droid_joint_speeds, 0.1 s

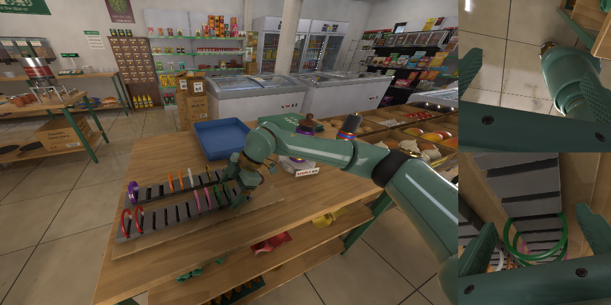R joints 93 49 -77 109 -113 85 120, 533 -140 44, 10 43 -90, -99 -3 -13, 87. L joints 168 68 -129 109 164 -130 84, 433 378 230, -1 0 -100, 0 -100 0, 110. Torso joints 190. Base. Head -20 34. Camera 219 -30 421, 78 -28 -56, -34 -94 0

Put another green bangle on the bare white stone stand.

[0.00, -0.02, 0.00, -0.04, 0.01, 0.01, -0.03, 0.42, 0.00, 0.00, 0.00, 0.00, 0.00, 0.00, 0.00, 0.00, 0.000, 0.000, 0.000, 0.00, 0.00, 0.00]
